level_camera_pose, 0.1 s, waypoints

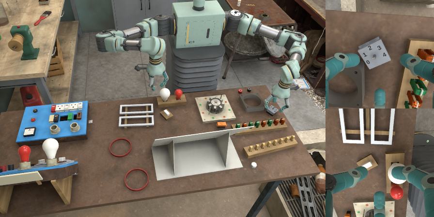R -30 900 1008, 0 100 1, 41 -1 91, 42, tips 0 -29 147, 25 14 146, -25 14 146. L 624 1028 984, 0 100 1, 67 0 -74, 68, tips 0 42 147, 36 -21 147, -36 -21 147. Base. Camera 1903, 0 73 68, 100 -1 0
R493725502500600501541499591042t500500500i500500500m500500500 L656757496500600501567500426068t500500500i500500500m500500500 B500500500

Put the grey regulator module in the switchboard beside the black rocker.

R492725502501600501541499591043t500499500 L656759496500600500567500426068
